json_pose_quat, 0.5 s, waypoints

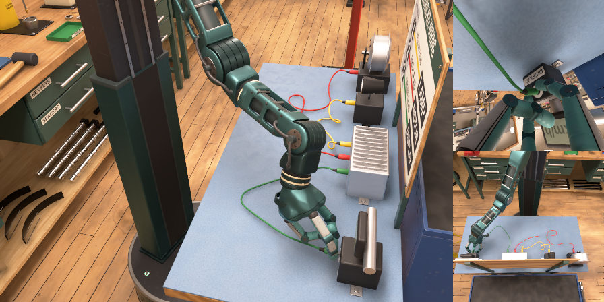R 616 -241 54, 63 -16 -76, 73 46 51, 32, tips 0 30 106, 19 11 152, -19 11 153. Base. Camera 772 -784 779, -45 63 -64, 84 54 -6
{"arm": {"position": [0.616, -0.241, 0.054], "rotation": [0.330, 0.509, 0.787, 0.110], "gripper": 0.032, "thumb": [0.000, 0.030, 0.106], "index": [0.019, 0.011, 0.152], "middle": [-0.019, 0.011, 0.153]}, "base": [0.000, 0.000, 0.000]}

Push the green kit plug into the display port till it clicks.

{"arm": {"position": [0.596, -0.246, 0.054], "rotation": [0.334, 0.508, 0.786, 0.111], "middle": [-0.018, 0.011, 0.153]}, "base": [0.000, 0.000, 0.001]}
